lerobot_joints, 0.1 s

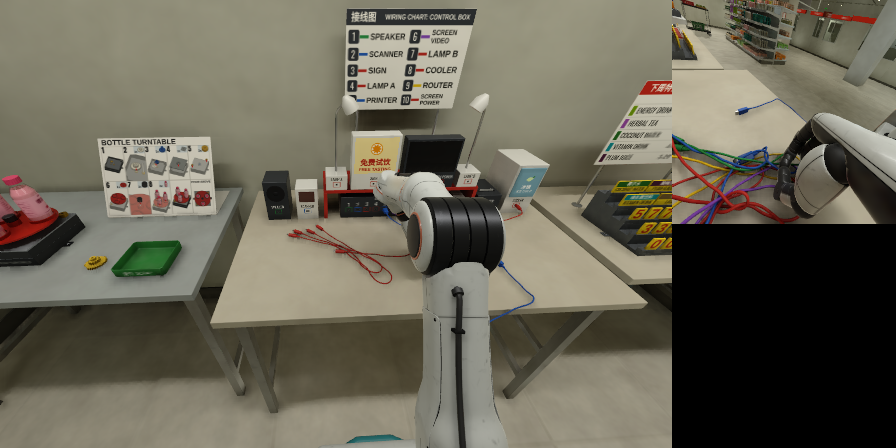R joints 4 33 83 -69 106 125, 621 -202 25, 19 -28 -94, -83 -56 0, 0, tips 24 58 156, 27 73 157, 10 64 89, -14 61 80, -31 60 72. Torso joints 341. Base. Head -3 37. Camera 29 152 622, 80 -4 -60, -5 -100 0
{"j1.pos": 3.6, "j2.pos": 32.8, "j3.pos": 82.9, "j4.pos": -69.3, "j5.pos": 105.8, "j6.pos": 124.6, "grip.pos": 0, "thumb_x.pos": 23.7, "thumb_y.pos": 57.9, "thumb_z.pos": 155.7, "index_x.pos": 26.7, "index_y.pos": 73.2, "index_z.pos": 157.1, "middle_x.pos": 9.5, "middle_y.pos": 64.0, "middle_z.pos": 88.7, "ring_x.pos": -14.1, "ring_y.pos": 61.1, "ring_z.pos": 79.6, "little_x.pos": -31.2, "little_y.pos": 59.6, "little_z.pos": 72.1, "t1.pos": 340.8, "forward.pos": 0.0, "left.pos": 0.0, "turn_left.pos": 0.0, "pan.pos": -2.9, "tilt.pos": 36.9}

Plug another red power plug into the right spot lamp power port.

{"j1.pos": 3.6, "j2.pos": 32.9, "j3.pos": 82.8, "j4.pos": -69.3, "j5.pos": 105.9, "j6.pos": 124.5, "grip.pos": 0, "thumb_x.pos": 25.8, "thumb_y.pos": 70.8, "thumb_z.pos": 148.9, "index_x.pos": 28.6, "index_y.pos": 61.6, "index_z.pos": 149.6, "middle_x.pos": 9.5, "middle_y.pos": 64.0, "middle_z.pos": 88.6, "ring_x.pos": -14.3, "ring_y.pos": 61.5, "ring_z.pos": 79.4, "little_x.pos": -30.7, "little_y.pos": 59.6, "little_z.pos": 72.1, "t1.pos": 340.8, "forward.pos": 0.2, "left.pos": 0.0, "turn_left.pos": 0.0, "pan.pos": -2.9, "tilt.pos": 36.9}
